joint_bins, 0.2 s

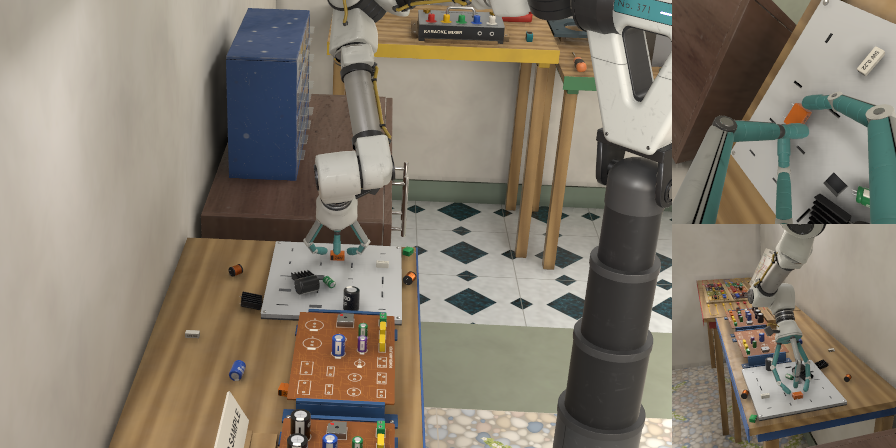R joints 60 74 -114 116 59 -86 9, 213 -525 33, -43 -43 -79, 54 58 -61, 42, tips 0 23 184, 25 15 199, -25 14 200. Torso joints 523. Base. Camera 1498 844 1033, -61 -65 -45, -74 67 2

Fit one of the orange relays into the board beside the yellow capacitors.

124 100 127 103 144 102 136 61 128 128 128 128 128 128 128 128 128 128 128 128 128
